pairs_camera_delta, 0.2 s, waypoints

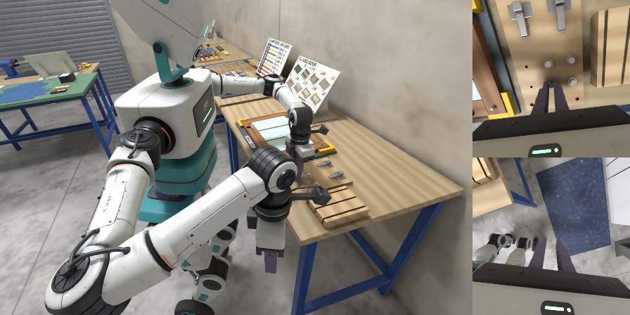R 77 228 522, 8 81 58, -17 58 -80, 24. L 235 75 922, 8 81 58, 28 54 -79, 13. Base. Camera 629, -7 -81 -58

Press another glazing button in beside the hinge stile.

R: position x=+0 y=+0 z=+0 | L: position x=-1 y=-10 z=-7 grip=-13 | base forward=+0 left=+0 turn_left=+0.0
